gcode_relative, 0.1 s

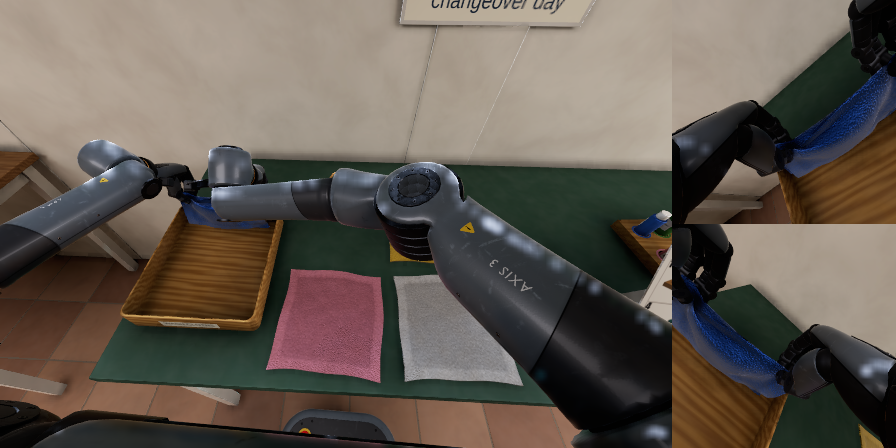R 611 260 132, 4 1 -100, 99 15 4, 0, tips 18 44 120, 25 60 124, 6 60 125, -13 54 121. L 611 439 126, 2 0 -100, -100 2 -2, 3, tips 17 -40 122, 25 -59 125, 6 -59 125, -13 -52 121. Base. Head 4 50. Camera 127 6 628, 64 5 -77, 7 -100 0

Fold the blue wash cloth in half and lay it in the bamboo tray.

T1 G91 G1 X-1.6 Y0.0 Z-4.2
T2 G91 G1 X-2.3 Y0.2 Z-4.3 A0.0 B0.0 C0.0 S0.0
